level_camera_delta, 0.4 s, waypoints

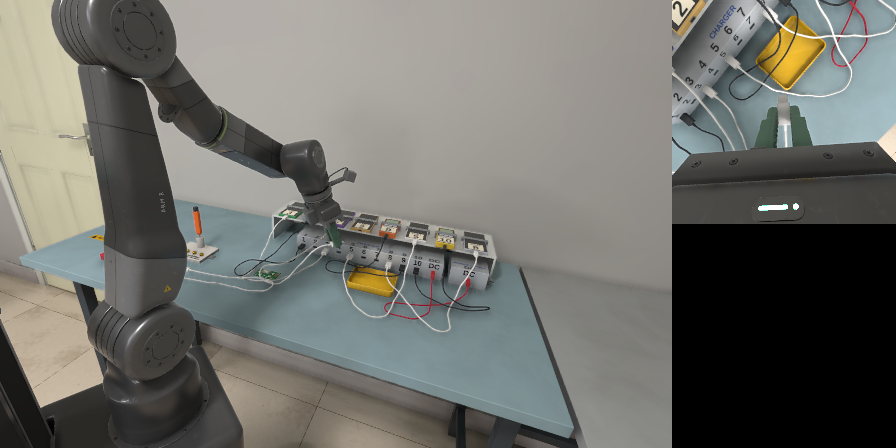R 17 356 721, 34 92 17, 45 0 -89, 15. Base. Camera 505, 2 40 92, 100 -5 0

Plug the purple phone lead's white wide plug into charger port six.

R548546550500439500485 B500500500
